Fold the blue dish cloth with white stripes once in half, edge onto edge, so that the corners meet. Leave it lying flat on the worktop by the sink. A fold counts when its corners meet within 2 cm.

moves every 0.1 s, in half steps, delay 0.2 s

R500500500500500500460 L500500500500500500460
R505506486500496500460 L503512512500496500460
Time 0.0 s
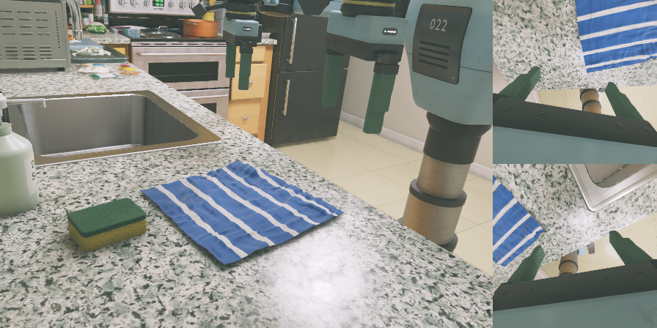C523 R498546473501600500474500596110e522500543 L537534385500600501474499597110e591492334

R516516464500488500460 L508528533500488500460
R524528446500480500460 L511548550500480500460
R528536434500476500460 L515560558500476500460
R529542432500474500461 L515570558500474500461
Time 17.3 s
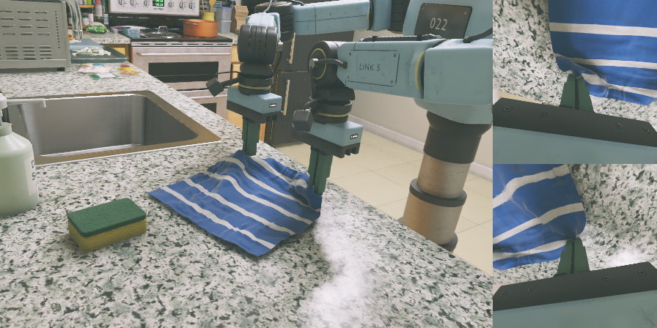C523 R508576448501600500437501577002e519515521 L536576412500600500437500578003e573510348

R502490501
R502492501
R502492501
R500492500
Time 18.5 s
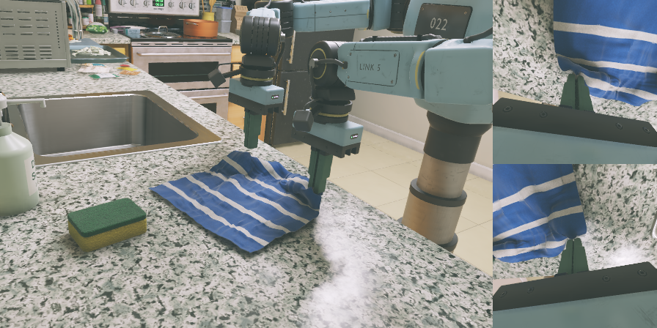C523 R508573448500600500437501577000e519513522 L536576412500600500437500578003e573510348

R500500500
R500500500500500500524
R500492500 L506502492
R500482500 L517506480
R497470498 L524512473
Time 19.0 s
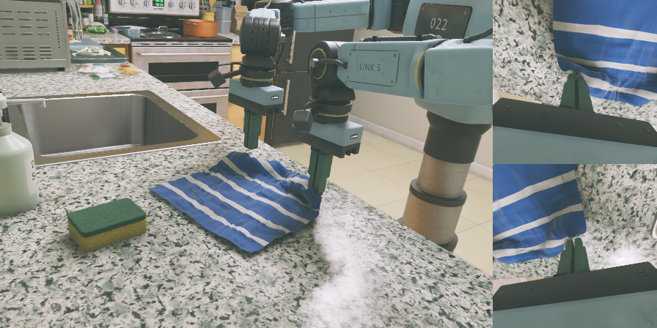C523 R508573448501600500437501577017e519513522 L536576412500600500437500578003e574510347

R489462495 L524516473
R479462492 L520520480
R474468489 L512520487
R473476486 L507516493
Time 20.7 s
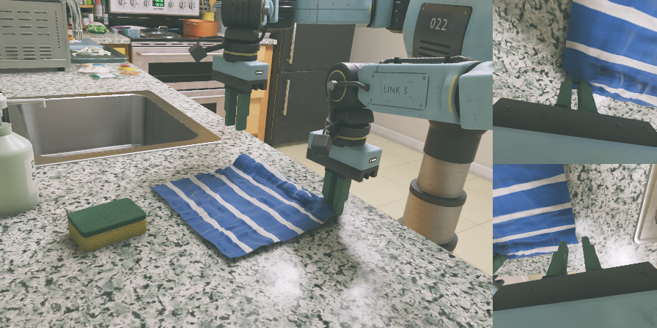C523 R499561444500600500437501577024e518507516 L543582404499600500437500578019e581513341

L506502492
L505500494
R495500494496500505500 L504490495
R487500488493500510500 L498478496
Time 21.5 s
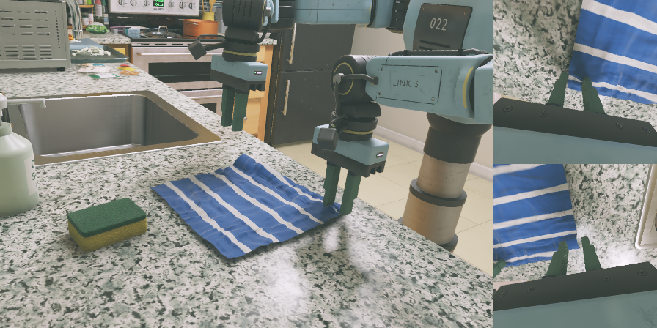C523 R495562440493600494437501578024e519508515 L542576401498600499437499578026e583509339

R446524451487502515500 L426472442493502510500
R446526451487502515500 L426484442493502507500
R446522451488502516500 L423492442493500507500
R449522451488500516500 L425498443494502508500
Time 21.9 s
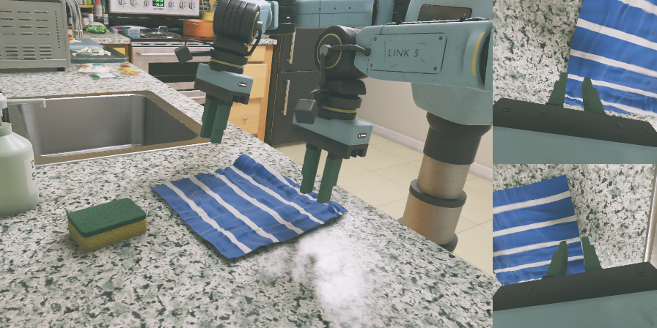C523 R485567431481597485438501579024e519511508 L527568390491599493438500579026e583504339

R449522451487500515500 L426504445493502510500
R449520454487502515500 L428510446493502510500
R453516459489502515500 L433516449494502508500
R460514464489502515500 L442518454494502508500e482502514
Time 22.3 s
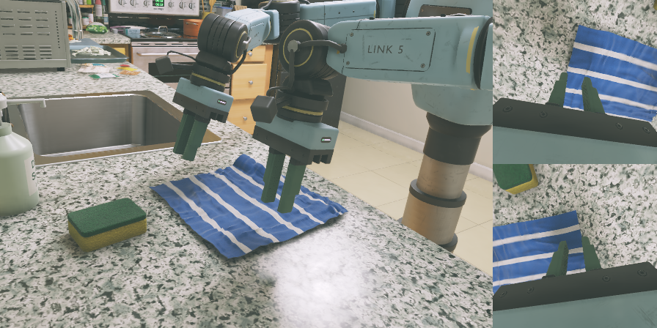C523 R474571420471593477439501579024e522514499 L511568378485598489439500579026e580505341

R469508471491502513500 L452516463495500506500
R478504479493500510500 L464514474495500506500
R488502489 L482510487
R495500496499500502500 L495504494
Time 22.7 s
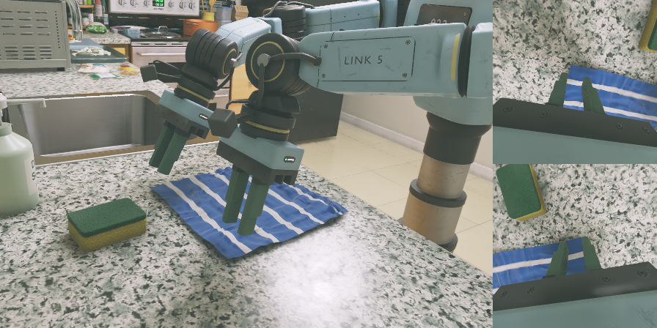C523 R466574413462588471440500580024e524516493 L499571369480597486440500580026e576506344

hold
hold
hold
hold
L499500502
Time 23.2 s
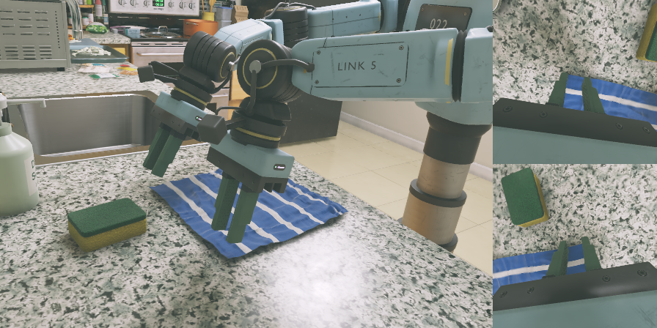C523 R465574412461587470440500580024e524516492 L498572367479597485440500580026e576506344

hold
L500500503
hold
hold
hold
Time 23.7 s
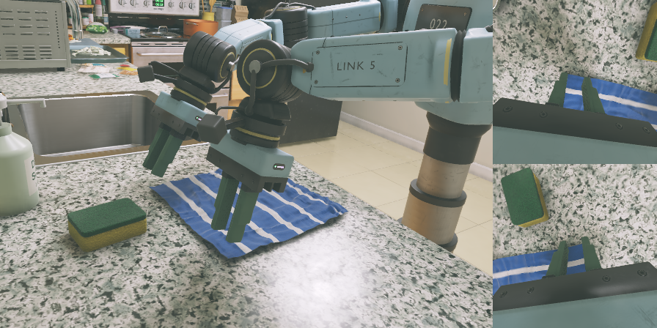C523 R465574412461587470440500580024e524516492 L498572368479597485440500580026e576506344

R501510498 L496510499
R502528497 L489530502
R501538496 L486542502
R500538497 L487542501
R498530499 L493532500
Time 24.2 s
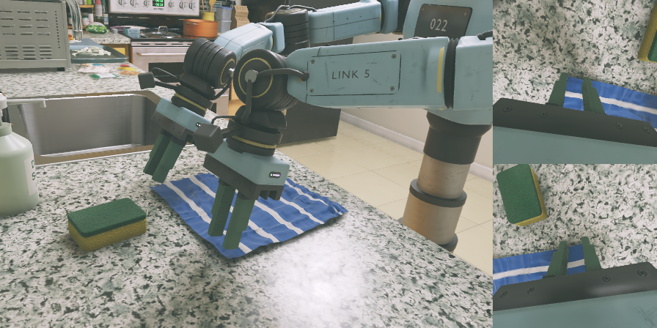C523 R465579412461587470440500580024e526519491 L496578368479597485440500580026e574509346

R500522497 L497522500
R500512497 L500514497
R498508499 L501512498
L501510498
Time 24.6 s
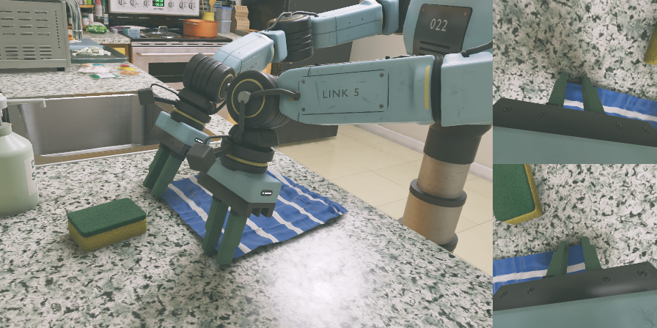C523 R465583411460587470440500580024e527521489 L495581368478596485440499580025e573512348

L501508498
hold
hold
R501508498 L502508501500500497497
R502508497498500499492 L498508503500500497490
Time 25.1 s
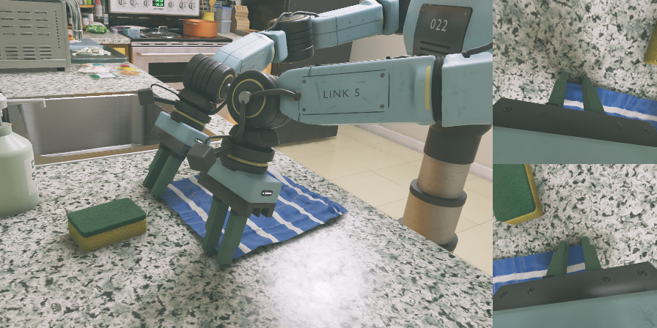C523 R465583411460587470440500580024e527521489 L495581368478596485440499580026e574512347

R504508495 L498508503
R504508495501500498490 L498508503500500500497
R504508495 L496508505
R505508496501500498494 L496508505500500500494
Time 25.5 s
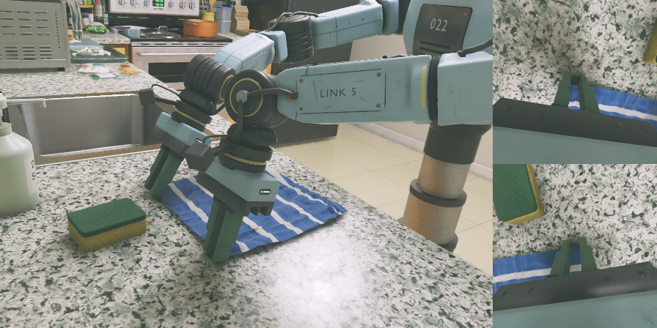C523 R465583411460586469440500580012e527521488 L494581369479596484440500580012e573512348

R506508495500500500494 L496508505501500498494
R504508495 L498508503
R504508495501500498495
hold
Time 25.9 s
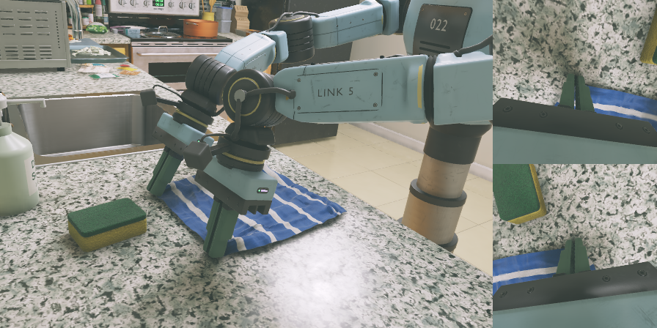C523 R466583410459586469440500580003e527521488 L493581370479597485440499580004e572512349

L500506503
R500506500
R500504500 L500502500
R500500500 L500500500500500500500
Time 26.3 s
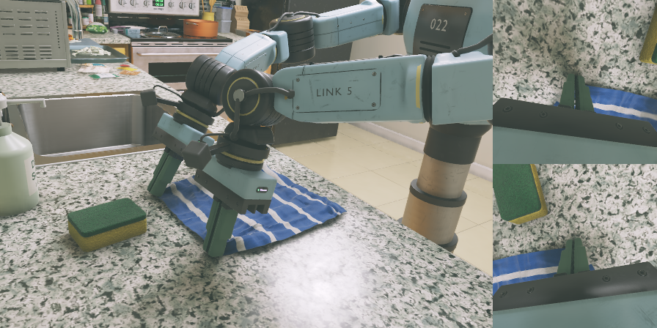C523 R466583409460586470440500580002e527521488 L493581370479597485440500580004e572512349

L500500500500500500495
hold
hold
hold
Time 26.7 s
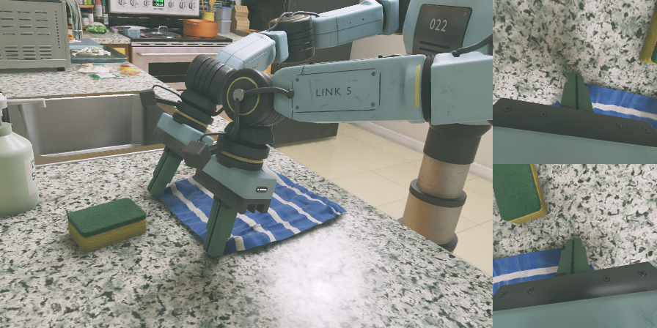C523 R466583409460587470440500580002e527521488 L493581370479597485440500580002e572512349

hold
R501488496498500503500 L498488496
R497476490494500505500 L496476492
R492472487493500507500 L492472487
R489476485494500508500 L490478483
R492482484494500508500 L490482483
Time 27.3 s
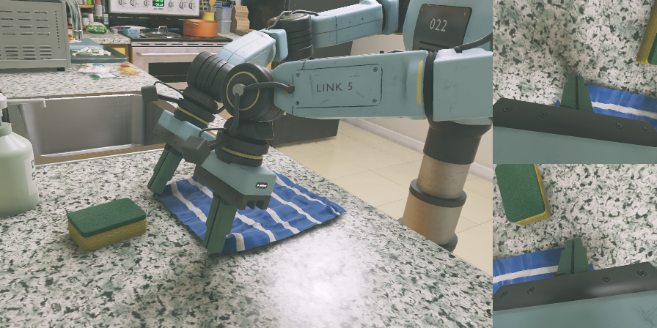C523 R465579408458585467440501580002e526519489 L493578369479597485440500580002e572510348

R494488488495500506500 L494486488
hold
R498498499499500502500
hold
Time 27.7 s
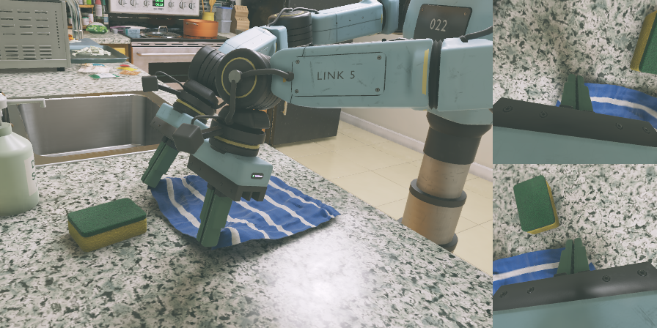C523 R464576405454581464440501580002e527519488 L491574366479597485440499580002e572509348

hold
R503484502 L505486506496500505500
R507464507 L512468514494500508500
R520444520 L525446523493500510500e521464478
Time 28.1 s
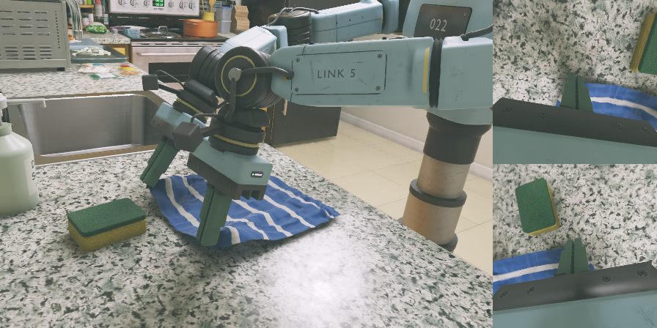C523 R464576405454581464440501580002e526518489 L491574366479596485440500580002e573508348

R537434531 L537434531493500510500
R548434542 L550434541491500509500
R558444549 L560444550493500510500
R568460556 L567458553493500510500
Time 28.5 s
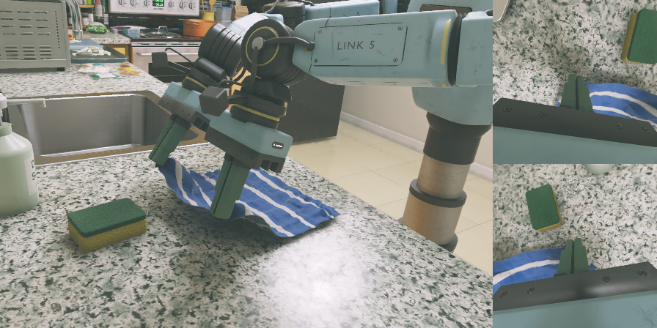C523 R469563410453581464440501580002e521511501 L498562372471594479440499580002e577501343

R573476560 L574474558493500510500
R574496561 L574492561493500510500e505490496
R574512561 L573510560494500508500
R570528557 L568526556494500508500
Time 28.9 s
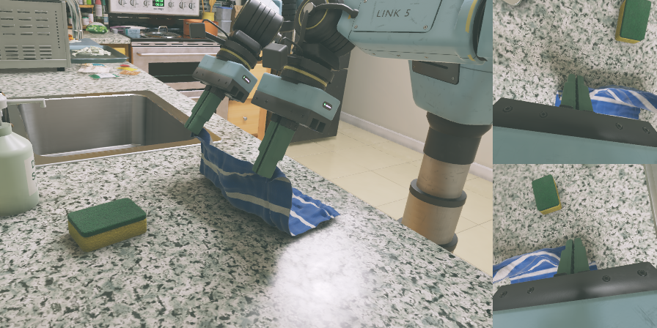C523 R484556422453581464440501580002e518508518 L513555384464590474440499580002e581498341

R564540551500500500500 L563538553493500510500
R554548544 L553544546493500510500
R543546536 L545542537494500508500
R529536525 L529534525493500507500
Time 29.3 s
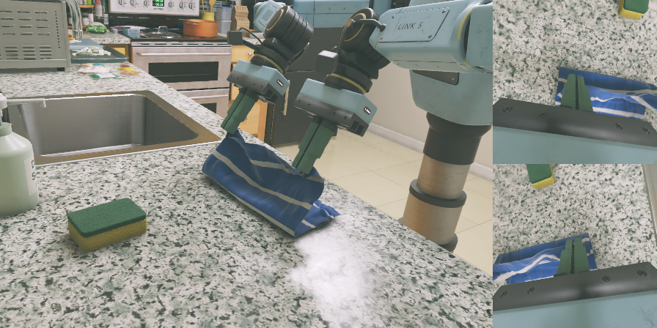C523 R499562434453581464440501580002e519512529 L527561395458585469440499580002e577503344

R517524514 L516522516493500507500
R507512507 L507512507496500505500
hold
hold
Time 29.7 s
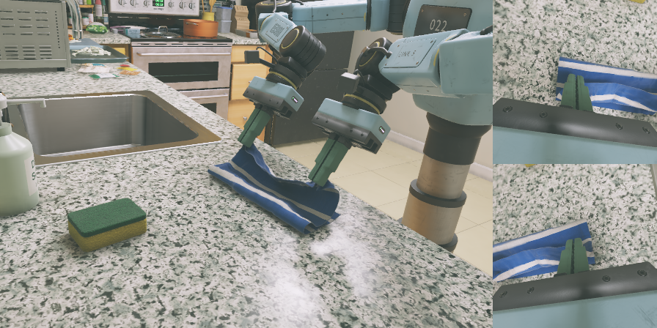C523 R504569439454581464440501580002e520515532 L533567400453581465440500580002e573507348

hold
R508492506496500505500 L508492506496500505500e491492509
R518486513494502508510 L516484512493500510510
R522486518495502506500 L520484517494500508500
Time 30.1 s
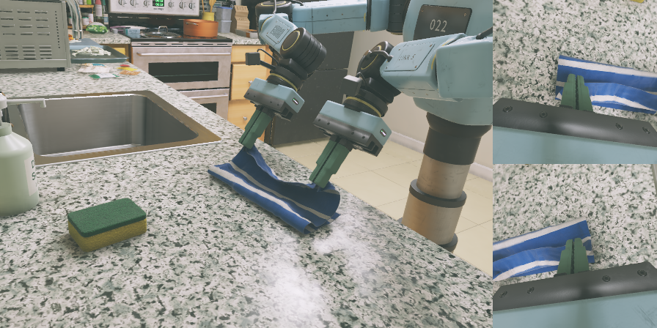C523 R504569439453581464440501580002e520515533 L533567400453581465440500580002e572507348

R519490518499500502521 L521490515499500502515
R517488517504500495500 L521488512505500494500
R517484517509500487500 L521484512509500487500
R519480518517500480500 L523480512515500479500
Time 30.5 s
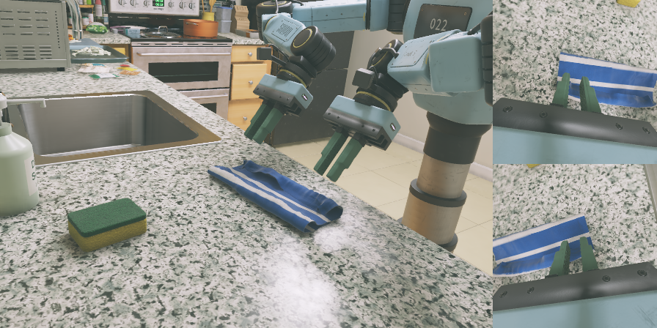C523 R509566443451578462440501580024e521514536 L537564403450578463440500580024e570507350

R519478521521500474500 L527480514520500472500
R522480521522498469500 L527482514521500471500
R524488522522498469500 L527488514522500469500
R522500521524500470500 L525500513522500469500
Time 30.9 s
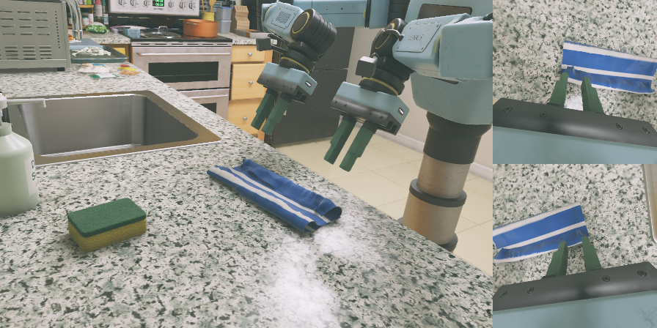C523 R513561447464589473440500580024e520507535 L543560406464589473440500580024e574504347

R518508516524500470500 L522510511522500469500e519502484
R513516512521500471500 L516518509521500471500
R512522511519500474500 L513522507519500474500
R507524507518500478500 L509524504515500479500
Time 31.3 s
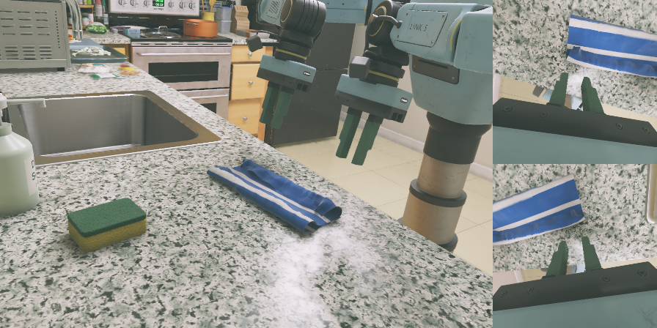C523 R517562451486598488440501580024e519506531 L548560409485598489440500580024e578505343

R503520502513500485500 L506520502512500484500
R502512501506500492500 L502512501
L500504500502500497500
hold
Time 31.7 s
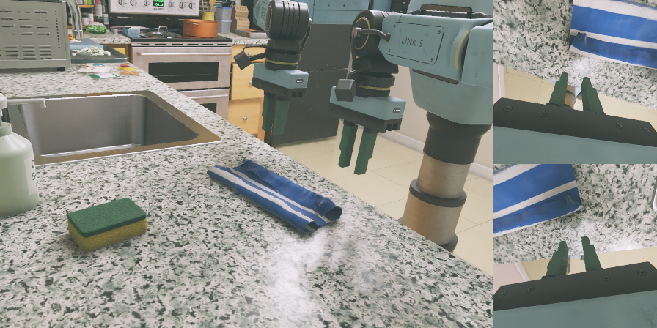C523 R519566452500600499440500580024e519507527 L549565410499600500440500580024e580508342

L500500500
R496502495500500500533 L496502499499500502534
R484506478 L477506494
R467512457 L456512486500500500500
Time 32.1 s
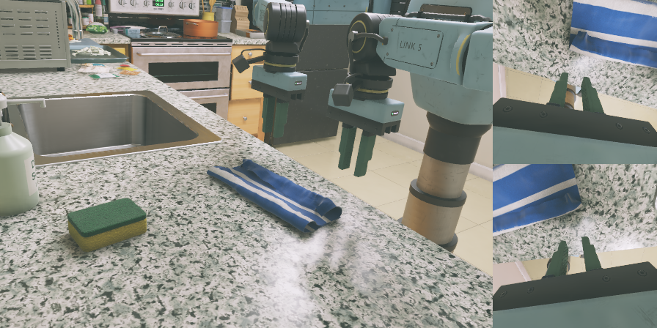C523 R519566452500600499440501580024e519507527 L549565410500600500440500580024e580508342

R454522437 L436522476
R447530430 L427532472
R453542439500500500500 L437542474
R464550457 L455550480
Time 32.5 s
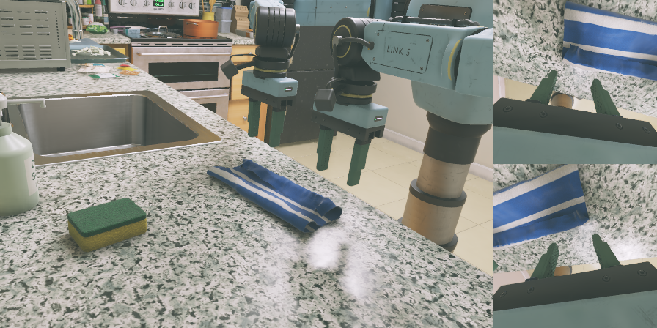C523 R511570442501600500440501580057e519510514 L539568407500600500440500580058e578510343

R479548478 L475550487
R491542491 L489544495
R500528500 L497530500
R506516505 L500518500e498502503
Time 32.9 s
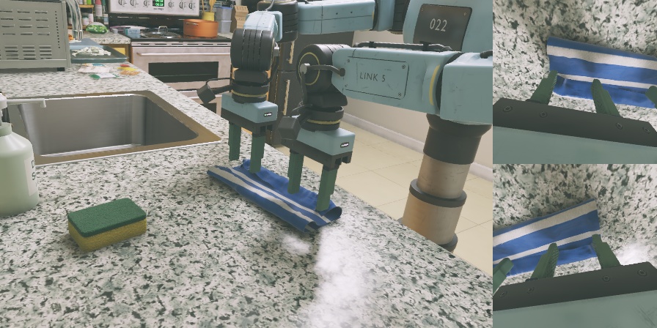C523 R504580434501600500440501580057e520515506 L530579403500600500440500580058e577515345

R513506512 L500508500500500500500
R522500518
R523494519
R523488516
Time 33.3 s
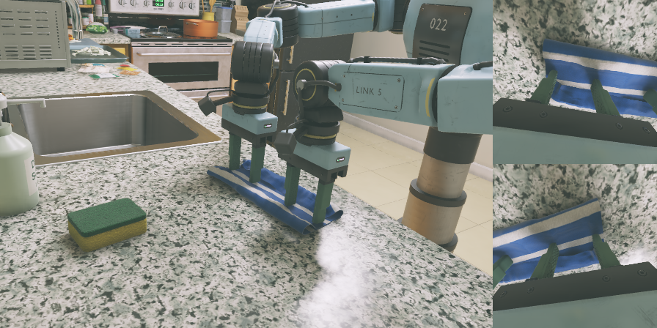C523 R506583436500600500440501580057e520516509 L530582403500600500440500580058e577515345

R523486516
R523486519
R525494520
R526502519
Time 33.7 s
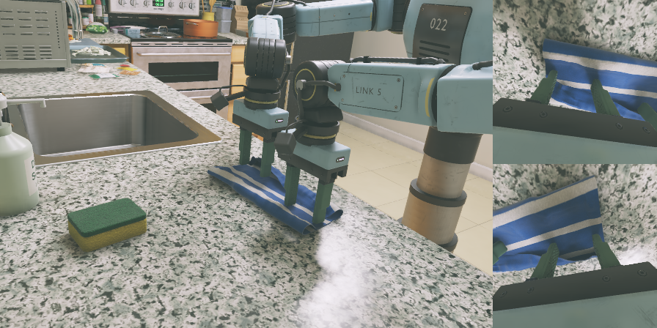C523 R512580440500600499440501580057e519514514 L530582403500600500440500580058e577516345

R526510519
R526514519
R524516518
R520514517
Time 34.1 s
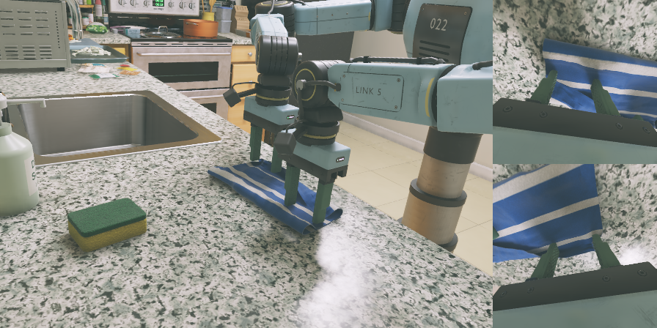C523 R517581444500600500440501580057e519515518 L530582403500600500440500580058e577516345

R517510514
R513506509
R506502505
hold
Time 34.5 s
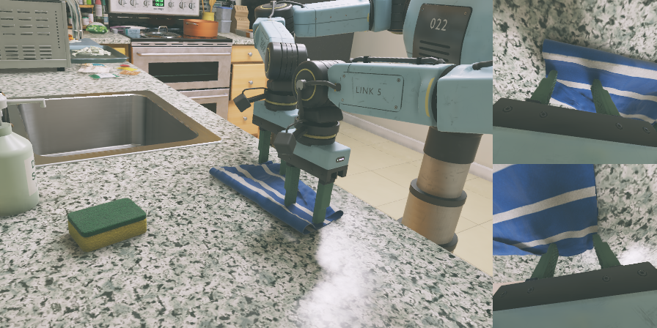C523 R522583447500600500440501580057e520516521 L530582403500600500440500580058e577516345

hold
hold
R498502499 L500498503
R498504499 L500496507
L505496514
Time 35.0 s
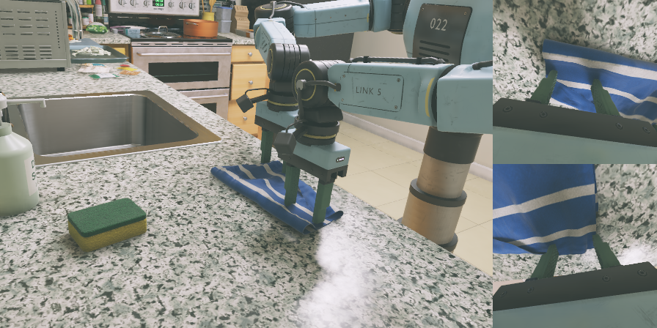C523 R522584447501600500440501580057e520517521 L530582403500600500440500580058e577515345

L513494519
L520490520
L523486519
L524484518
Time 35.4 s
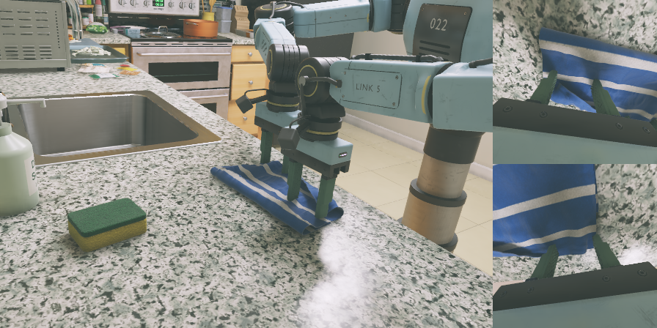C523 R522584447501600500440501580057e520517521 L533581406500600500440500580058e576515346

L526488519
L526496519
L526504519
L527512517
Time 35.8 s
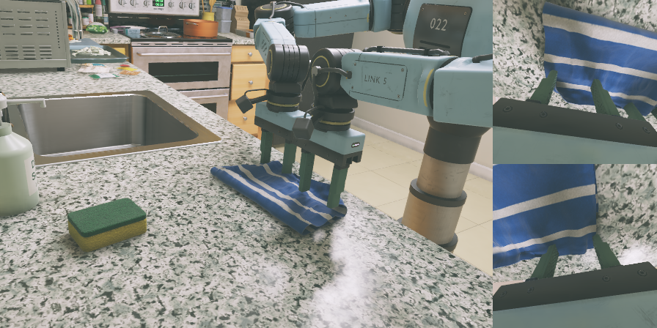C523 R522584447501600500440501580057e520517521 L538578410500600500440500580058e576515346

L527514517
L527514517
L527514517
L524510515
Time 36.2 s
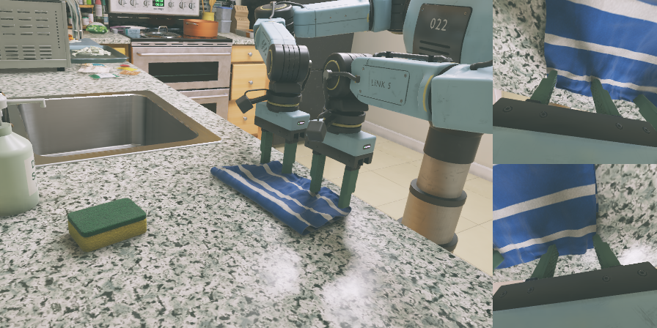C523 R522584447501600500440501580057e520517521 L544581414500600500440500580058e576517347

L519504511e497496500
L511502505e498498503
L503500502
hold
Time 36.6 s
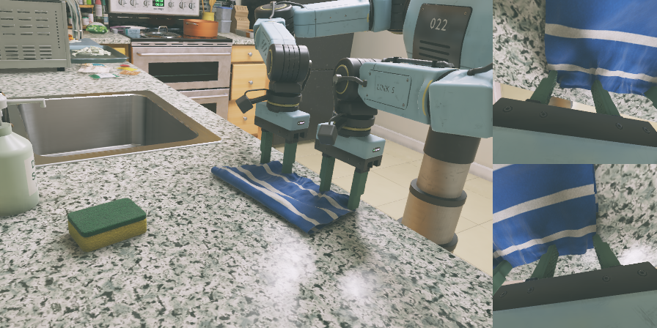C523 R522584447501600500440501580057e520517521 L548582416500600500440500580058e575518347

hold
R500486500 L500488500
R500472500500500500490 L498474499500500500490
R496462502500500500478 L500464493500500500478
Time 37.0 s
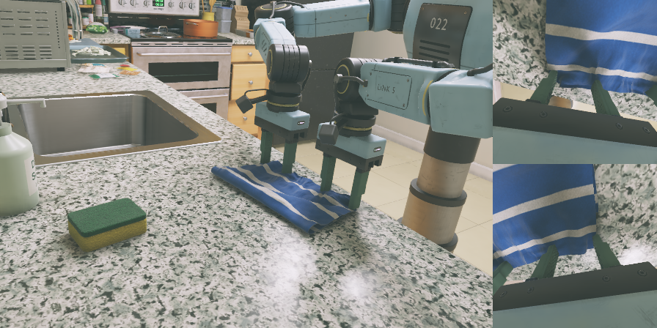C523 R522583447501600500440501580057e520516521 L548581417500600500440500580058e575518347

R491460506500500500475 L505462486500500500476
R486466505 L504468484
R488478503 L503480482
R493490503 L503490490
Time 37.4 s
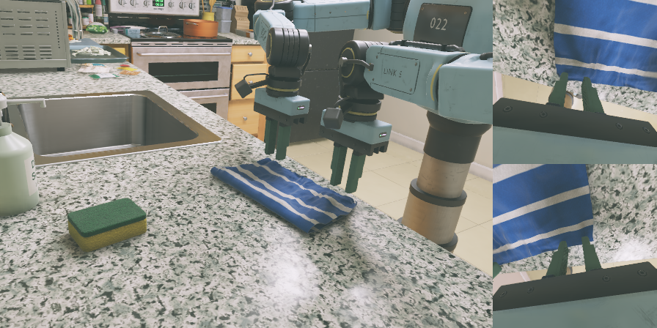C523 R520575448500600500440501580024e519512522 L549574414499600500440500580024e577514345

hold
L500500500
hold
R500504500 L499504502
R496520502 L499518509
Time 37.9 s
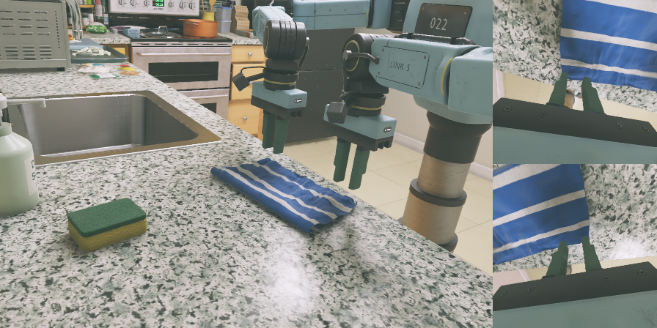C523 R519574448501600500440501580024e519511523 L549572413500600500440500580024e578513344

R494536505 L498534516
R494540505 L499542514
R494536501 L501536508e495512506
R498526499 L503524500
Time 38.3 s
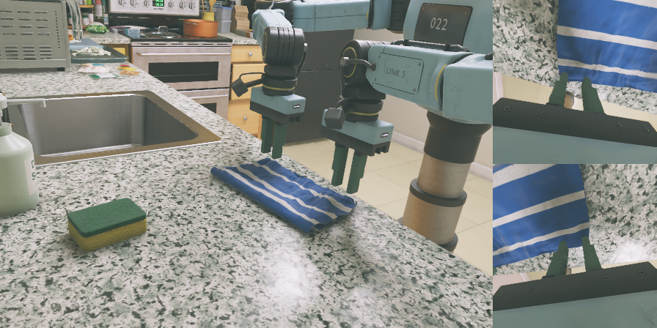C523 R518579449501600500440501580024e519514523 L549577415500600500440500580024e576517346

R500516500 L504510495
R500508500 L507504490
L511502485
L512502484
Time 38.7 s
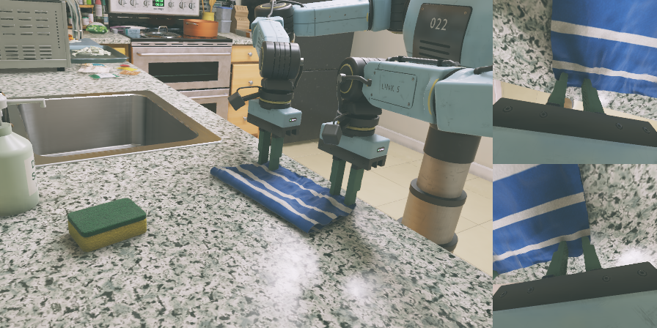C523 R518584449501600500440501580024e520516523 L549582415500600500440500580024e577517345

R500502500 L511502485
L506504492
L501506498
hold
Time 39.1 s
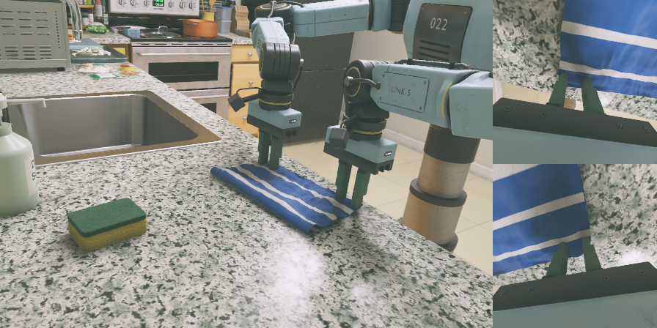C523 R518584449500600500440501580024e520516523 L552582412500600500440500580024e580518343

L500502500500500500497
L500504500500500500490
L500504500500500500490
L500502500500500500509
